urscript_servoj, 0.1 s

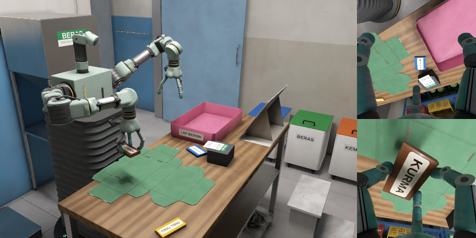R joints 101 38 -94 108 -116 109 138, 469 -167 1007, 0 0 -100, 24 97 0, 64, tips 0 -52 147, 28 19 145, -29 19 146. L joints 141 51 -124 109 -94 108 105, 419 291 1140, 0 0 -100, 0 100 0, 142, tips 0 82 147, 71 -41 147, -71 -41 147. Torso joints 361. Base. Camera 1295 -1145 1664, -47 80 -38, 86 51 1
servoj([1.7599, 0.6629, -1.6400, 1.8869, -2.0294, 1.9076, 2.4138]) # right
rq_move(140) # right
set_thumb([0.000, -0.052, 0.147]) # right
set_index([0.028, 0.019, 0.145]) # right
set_middle([-0.029, 0.019, 0.146]) # right
servoj([2.4588, 0.8844, -2.1590, 1.9087, -1.6361, 1.8804, 1.8260]) # left
rq_move(0) # left
set_thumb([0.000, 0.082, 0.147]) # left
set_index([0.071, -0.041, 0.147]) # left
set_middle([-0.071, -0.041, 0.147]) # left
set_torso([0.361])
set_base([0.000, 0.000, 0.0000])

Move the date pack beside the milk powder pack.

rq_move(167) # right
set_thumb([0.000, -0.032, 0.144]) # right
set_index([0.028, 0.005, 0.143]) # right
set_middle([-0.030, 0.007, 0.144]) # right
set_base([0.010, 0.054, -0.0109])
